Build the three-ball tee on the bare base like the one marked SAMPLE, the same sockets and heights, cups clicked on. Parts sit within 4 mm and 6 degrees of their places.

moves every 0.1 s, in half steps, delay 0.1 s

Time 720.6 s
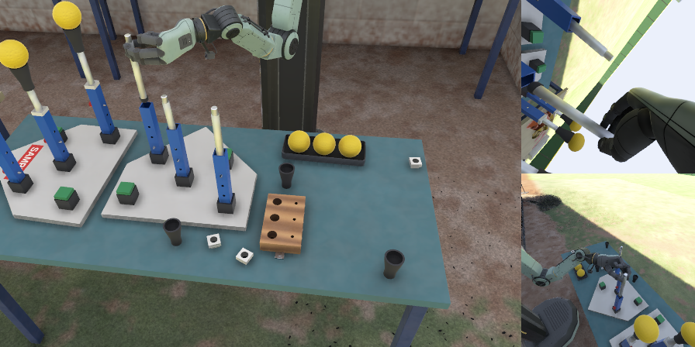C545 R408644510401500514486500401014t519537648i530570650m508571650r487552567e507687592

R500500500
hold
hold
R500502497
R501506496
R503508497
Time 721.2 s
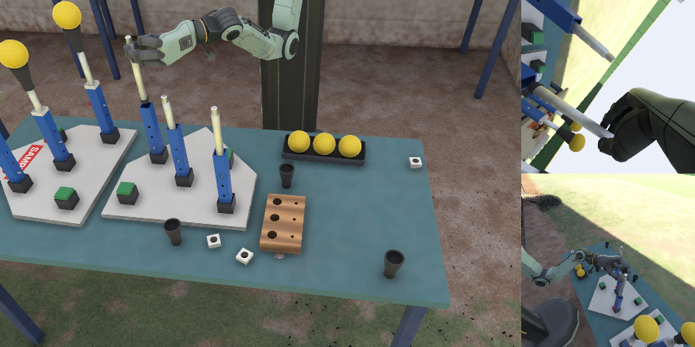C545 R408645510401500514486500401014t519537648i530570650m508571650r487552567e507687592

R501510499
R500508500
R500508500
R500508500
R501510501
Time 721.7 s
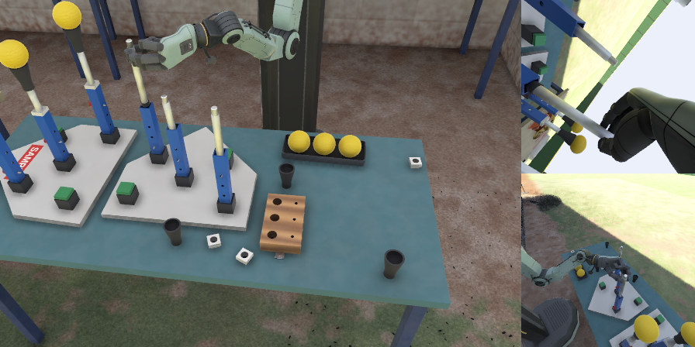C545 R408647510401500514486500401014t519537648i530570650m508571650r487552567e508688593

R501510501
R500508500
hold
hold
hold
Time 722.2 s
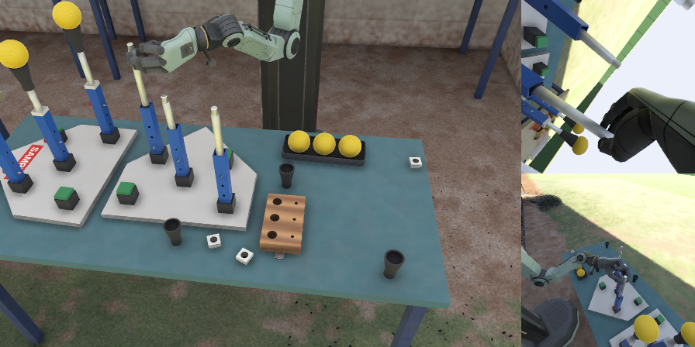C545 R408650510401500514486500401014t519537648i530570650m508571650r487552567e509688594

R500510503
R499522504499500499500
R497526503
R499524501497500500500
R500536500
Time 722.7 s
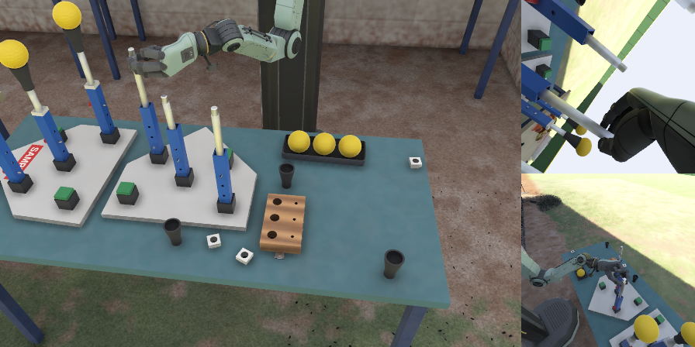C545 R407654510401501514486499401014t519537648i530570650m508571650r487552567e510688596

R501550501
R501554501
R500554500
R500554500
R500552500
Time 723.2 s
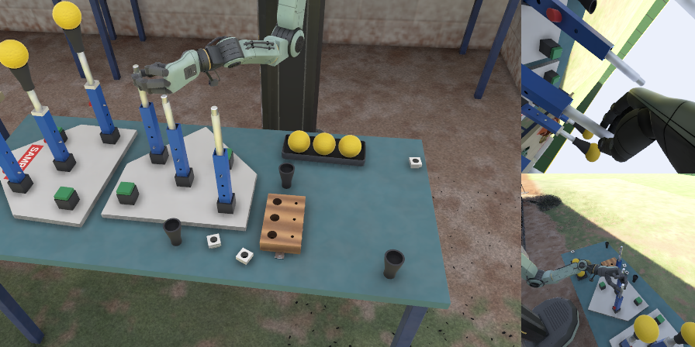C545 R408668510401501514486498401014t519537648i530570650m508571650r487552567e513690600

R500554500
R500554500
R500542500t503519494
R501530499
R500520500
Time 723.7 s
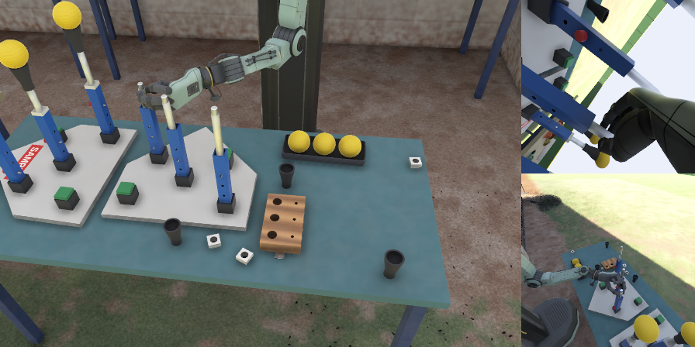C545 R407681510401501514486498401014t519537648i530570650m508571650r487552567e514690603

R501514501
R500506500
R500504500
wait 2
Rt502510497i499495498m500496498
Rt501500500i500499500m500499500
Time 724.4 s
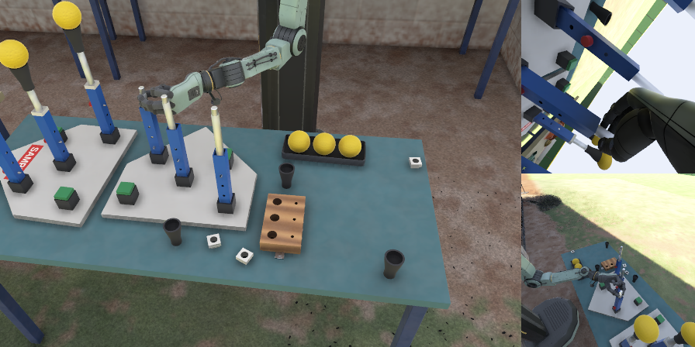C545 R408684510401501514486498401015t519537648i530571650m508571650r487552567e515691604

Rt500499500i500501500m500501500
hold
Rt500500499i500501500m500501500
Rt500499500i500501500m500501500
Rt500496500i500505500m500506500r500500501
Rt501493500i500509499m500509499r500498505
Rt501495500r500499506
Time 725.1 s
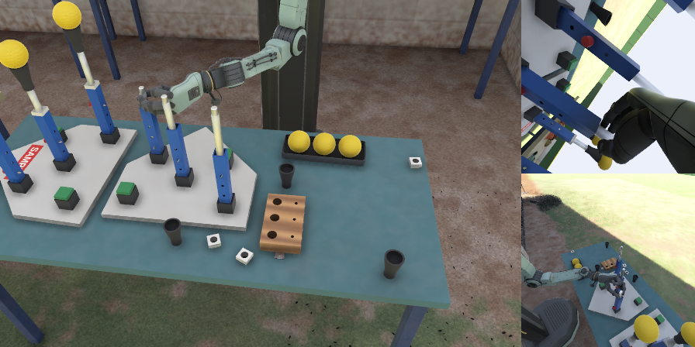C545 R408684510401501514486498401021t519534648i531574650m508574650r487552568e515691604

Rt500498500r500499506
Rt500502500m500501500r500499506
Rr500498505
Rr500498504
hold
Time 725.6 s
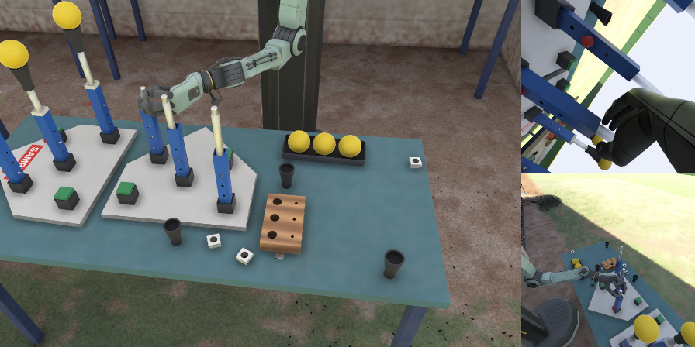C545 R408684510401501514486498401031t519531648i531581650m509582649r487549577e515691604

hold
R521492496r500500501
R542488495
R552490505500500497500
R558498513500500494500
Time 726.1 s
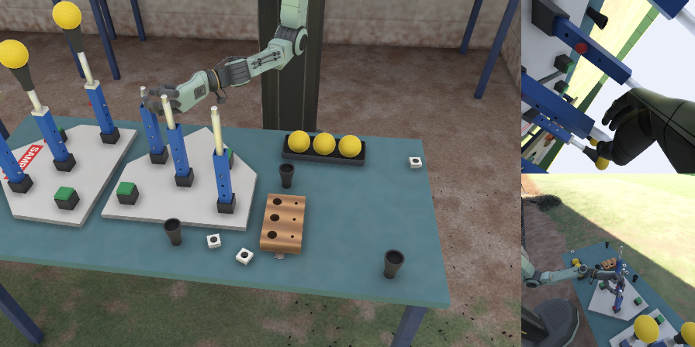C545 R413682510401501514486498401031t520531648i531581650m509582649r487548580e516691605

R573512512497500489500
R588526507496500484500
R591532498496500482500
R586532494497498480500
R574528492499498482500
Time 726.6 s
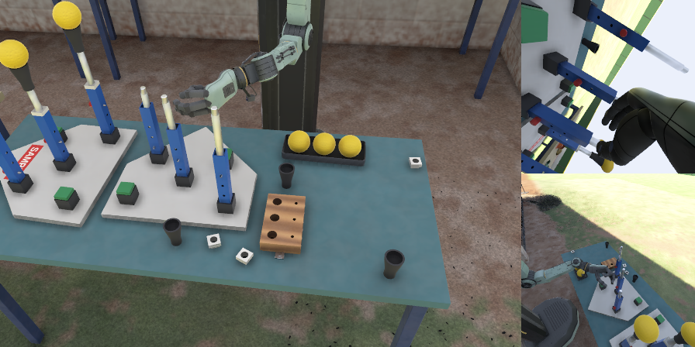C545 R436688511402515513486498401031t520531648i531581650m509582649r487548580e522692613

R559522495499498484500
R544516496499498490500
R531510498499500493500
R517506497
hold
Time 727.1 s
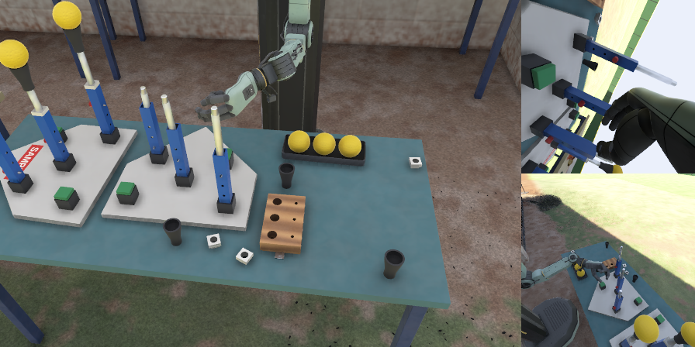C545 R449693510404525511488498401031t520531648i531581650m509582649r487548580e524692616

hold
hold
Rt500499501i500502501m500499500
Rt500490502i499513503m499491495
Rt500474503i496528503m498475474
Rt500463500i494536499m499473455
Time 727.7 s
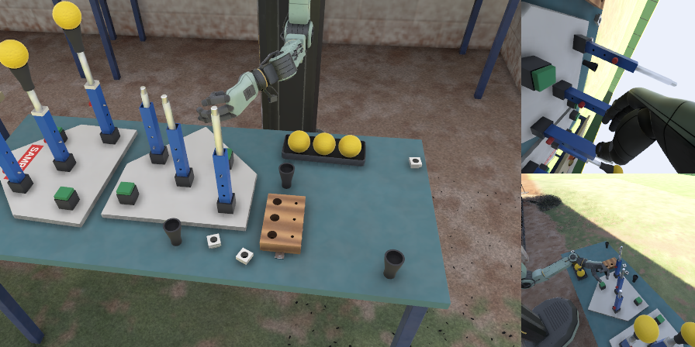C545 R449694510404525512487498401038t519525650i530590652m508575646r487548580e524692616

Rt500467497i491529496m500484451
Ri492516496m501497471
Rt500492498m501499486
Rm501499495
Ri500501500
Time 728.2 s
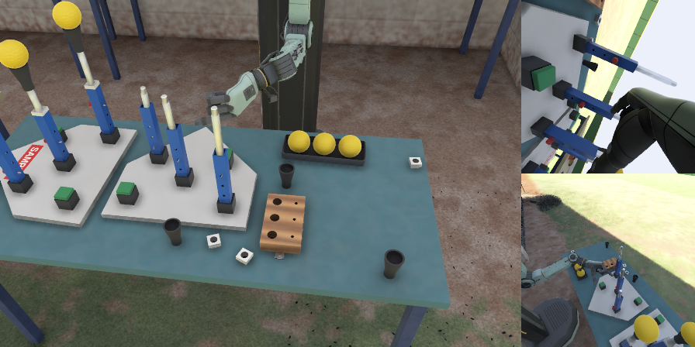C545 R449694510404525512488498401081t519488648i519625648m508553592r487548580e524692616

hold
Rt500503501i500497501
R514510492497496494500t500508501i500490502
R536524479493492484500t500511501i500489501
R560538467489490474500t500511500i500489500
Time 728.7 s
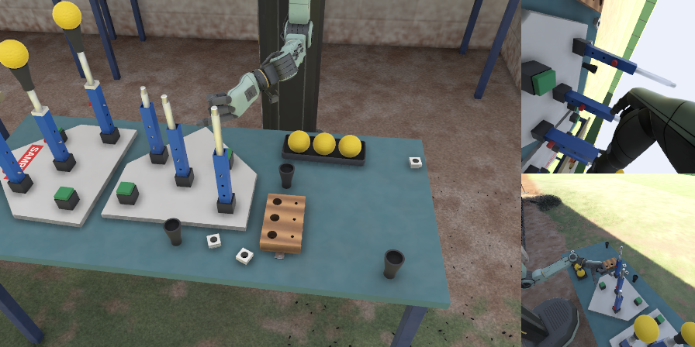C545 R451695508405529509489497401073t519493649i520618650m508552590r487548580e524692616

R578546457485488467500t500510500i500491500
R590548454485486464500t500510500i500490500
R595548457485486462500t500511500i500490500
R598546460486486460500t500512500i500489500
R602544464488488462500t500511500i500489500
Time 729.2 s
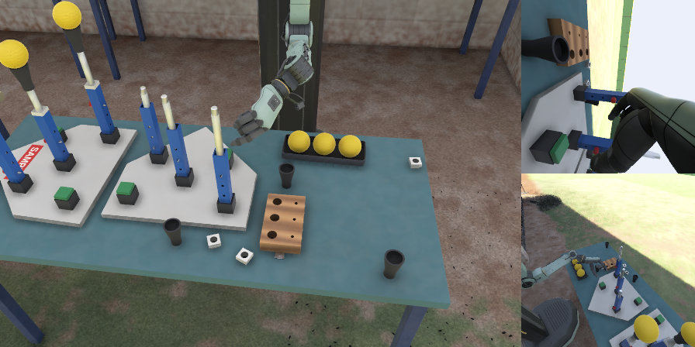C545 R475709496418557493498485401048t519510649i520602650m508552590r487548580e524692616

R606540469489488460500t500509500i500495500
R608536473491488459500t500502500i500495500
R611532479493490459500t500502500
R612530486495490458500i500496500m500500499
R613528490496490459500t501509499i501491499m500500497r500501497
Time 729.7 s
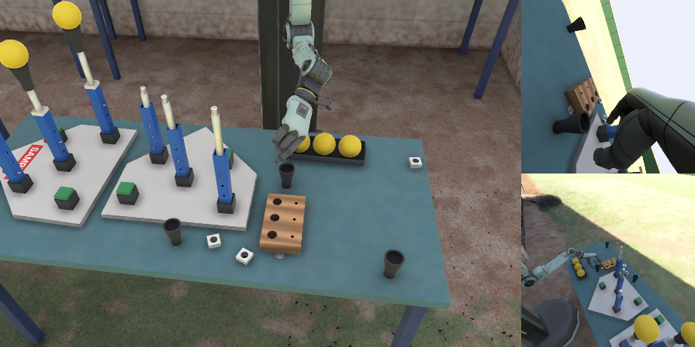C545 R506720488445581480501477403034t519519649i520592650m508552590r487548580e524692614

R615528491499492459500t500501500i499500500m499500500r500501500
R615526494502492459500i500503500m500500501r500500501
R615524500502492459500
R616522507502494459500
R614518511505494459500
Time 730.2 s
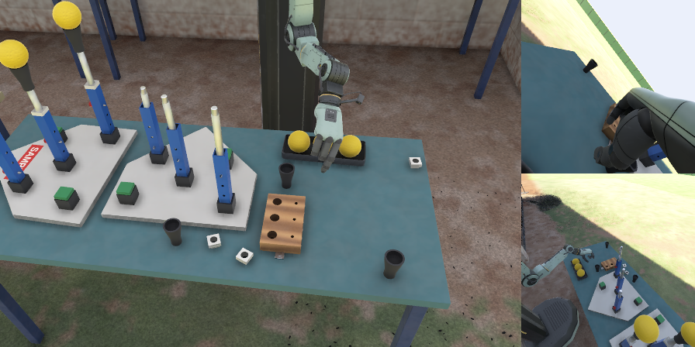C545 R539728487480595477499477403032t519521649i520592650m508552590r487548580e525692612

R614512517508494459500
R614508523509494461500
R614506528512494461500
R613500532513494462500
R610494535513494462500
